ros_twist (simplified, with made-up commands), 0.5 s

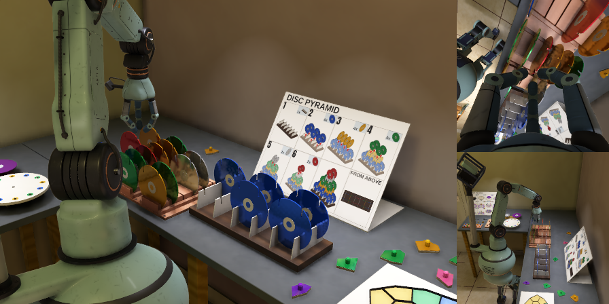R 326 -252 195, 3 1 -100, 24 -97 0, 19, tips 0 -18 147, 15 9 146, -15 9 147. Base. Camera -989 232 687, 79 -47 -38, -51 -86 1

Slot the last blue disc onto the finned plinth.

twist: {linear: {x: 0.176, y: 0.123, z: -0.035}, angular: {x: -0.01, y: -0.02, z: 0.00}}
gripper: {position: 0.019}
thumb: {thumb_x: 0.000, thumb_y: 0.000, thumb_z: 0.000}
index: {index_x: 0.000, index_y: 0.000, index_z: 0.000}
middle: {middle_x: 0.000, middle_y: 0.000, middle_z: 0.000}
cmd_vel: {linear: {x: 0.000, y: 0.000}, angular: {z: 0.000}}
